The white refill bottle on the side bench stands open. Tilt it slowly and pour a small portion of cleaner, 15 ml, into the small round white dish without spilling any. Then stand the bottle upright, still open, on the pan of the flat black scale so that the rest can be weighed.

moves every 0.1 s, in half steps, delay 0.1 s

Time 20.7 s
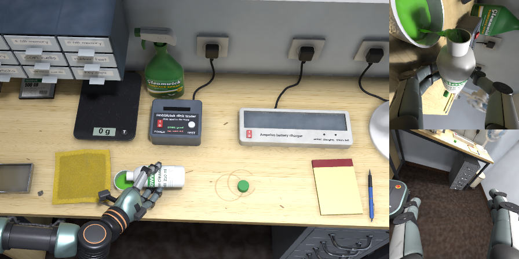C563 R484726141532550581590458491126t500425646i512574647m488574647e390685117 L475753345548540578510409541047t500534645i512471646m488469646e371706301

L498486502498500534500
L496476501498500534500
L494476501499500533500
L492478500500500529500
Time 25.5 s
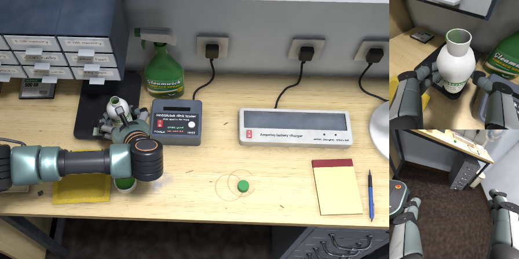C563 R484726142532550581590458491126t500425646i512574647m488574647e390685117 L451741383460553575588499548047t500534645i512471646m488470646e397696328

L489508532
L485508538
L485506538
L486504534
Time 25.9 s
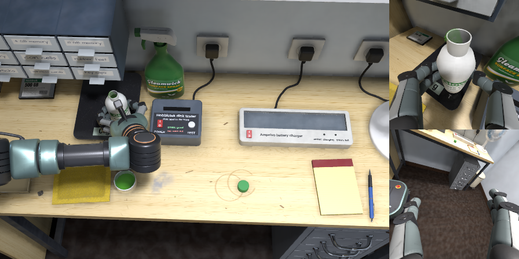C563 R484726142532550581590458491126t500425646i512574647m488574647e390685117 L449743389459553575588499548047t500534645i512471646m488469646e396694331

L489500530
L491500521
L495502515
L496502507
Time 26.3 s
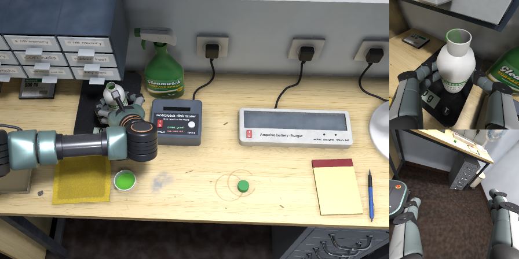C563 R484726142532550581590458491126t500425646i512574647m488574647e390685117 L447744395459553575588500548047t500534645i512471646m488469646e396692334

L497500503
hold
hold
hold
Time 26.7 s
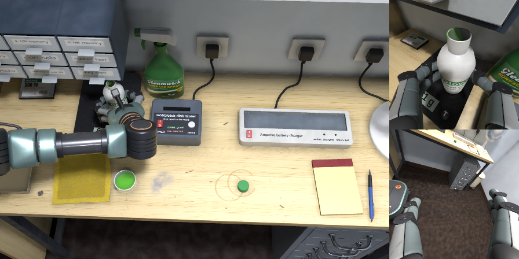C563 R484726142532550581590458491126t500425646i512574647m488574647e390685117 L446744396460553575588499548047t500534645i512471646m488470646e396692334

Lt500493499i500505499m500505499
L498500500t500499500i500501500m500501500
Lt500502500i500498500m500498500
Lt500502500i500497500m500497500
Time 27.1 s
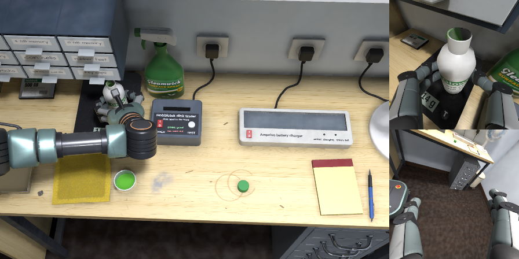C563 R484726142532550581590458491126t500425646i512574647m488574647e390685117 L446744396460553575588499548048t500535645i512471646m488469646e396692334

L498500500t500503500i500496500m500496500
Lt500507500i500491500m500491500
Lt500507500i500491500
Lt500503500
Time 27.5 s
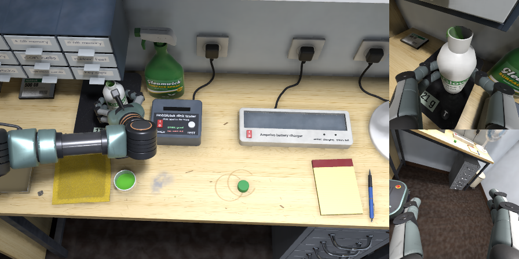C563 R484726142532550581590458491126t500425646i512574647m488574647e390685117 L446745396460553575588500548056t500539645i512466646m488465646e396692334

hold
hold
L500498498t500508500i500491500m500492500
L504498491t500508500m500492500
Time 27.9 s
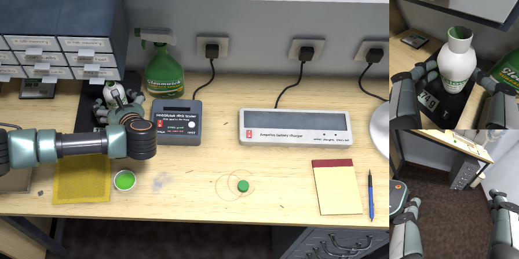C563 R484726142532550581590458491126t500425646i512574647m488574647e390685117 L446745396460553575588499548066t500542645i512460646m488459646e396692334

L512496476
L519492461i500497500
L526486447
L535480434
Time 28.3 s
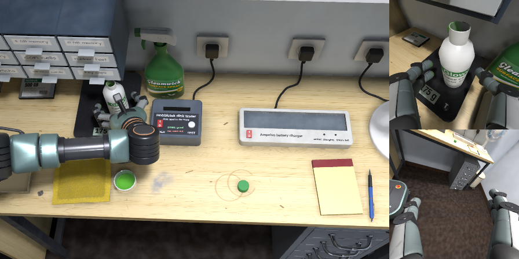C563 R484726142532550581590458491126t500425646i512574647m488574647e390685117 L449744392460553575588499548081t500550645i512451646m488452646e397693332

L539472429
L538466431
L533462436
L526462448
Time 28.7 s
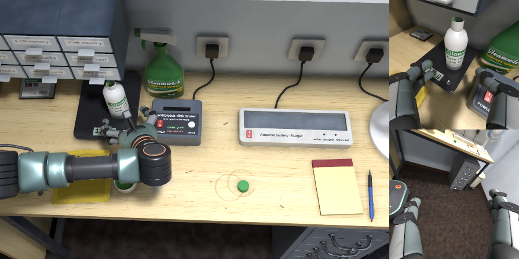C563 R484726142532550581590458491126t500425646i512574647m488574647e390685117 L456739378460553575588499548081t500550645i512451646m488452646e402696323

L519466461
L512476476
L505486489
hold
